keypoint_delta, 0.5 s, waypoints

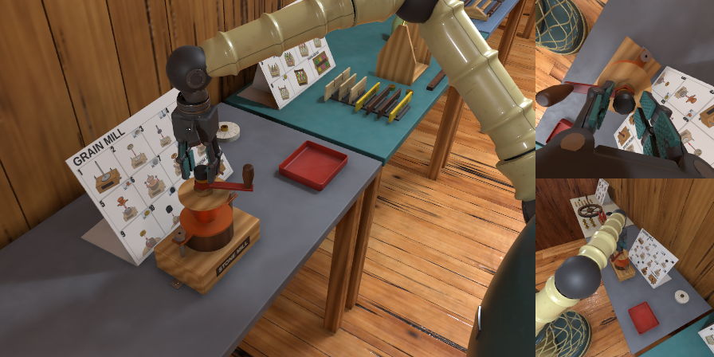R -142 638 813, 0 100 0, -97 0 23, 45. Base. Camera 903, 0 63 77, 100 0 0

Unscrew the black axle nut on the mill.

R500500499452499452549499548 B500500500
